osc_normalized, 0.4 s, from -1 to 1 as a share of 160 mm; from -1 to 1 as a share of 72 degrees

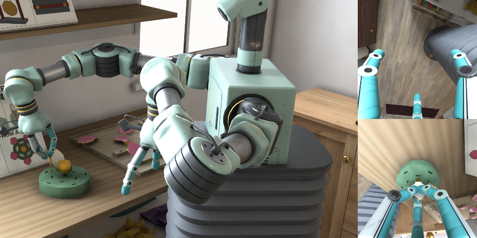R 580 -232 122, -28 -6 -96, -29 -95 14, 0, tips 0 -5 147, 6 4 146, -9 6 147. L 270 268 288, 0 0 -100, 0 -100 0, 142, tips 0 82 147, 71 -41 147, -71 -41 147. Base. Camera 371 1390 862, -11 -93 -35, -99 10 6

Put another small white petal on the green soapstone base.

[-0.004, -0.011, -0.002, 0.000, 0.000, 0.000, 0.95, 0.000, 0.000, 0.000, 0.000, 0.000, 0.000, 0.000, 0.000, 0.000, 0.000, 0.000, 0.000, 0.000, 0.000, 0.000, -1.00, 0.000, 0.000, 0.000, 0.000, 0.000, 0.000, 0.000, 0.000, 0.000, 0.000, 0.000, 0.000]
